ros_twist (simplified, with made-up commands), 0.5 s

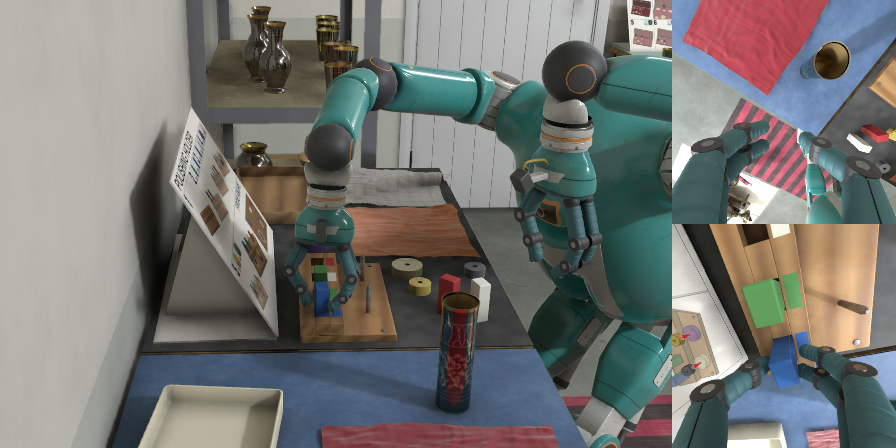R 656 -2 62, 12 9 -99, -76 65 -3, 26, tips 0 -21 145, 12 24 147, -12 20 146. L 518 320 225, 0 0 -100, 0 -100 0, 31, tips 0 25 145, 12 -24 147, -12 -24 147. Base. Camera 1267 964 661, -51 -77 -38, -84 55 1

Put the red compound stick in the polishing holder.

right_twist: {linear: {x: -0.008, y: 0.003, z: 0.030}, angular: {x: 0.00, y: 0.01, z: 0.03}}
right_gripper: {position: 0.030}
right_thumb: {thumb_x: 0.000, thumb_y: -0.002, thumb_z: 0.001}
right_index: {index_x: 0.000, index_y: -0.002, index_z: 0.000}
right_middle: {middle_x: 0.000, middle_y: -0.005, middle_z: 0.001}
left_twist: {linear: {x: 0.000, y: 0.000, z: 0.000}, angular: {x: 0.00, y: 0.00, z: 0.00}}
left_gripper: {position: 0.032}
left_thumb: {thumb_x: 0.000, thumb_y: 0.000, thumb_z: 0.000}
left_index: {index_x: 0.000, index_y: 0.000, index_z: 0.000}
left_middle: {middle_x: 0.000, middle_y: 0.000, middle_z: 0.000}
cmd_vel: {linear: {x: 0.000, y: 0.000}, angular: {z: 0.000}}
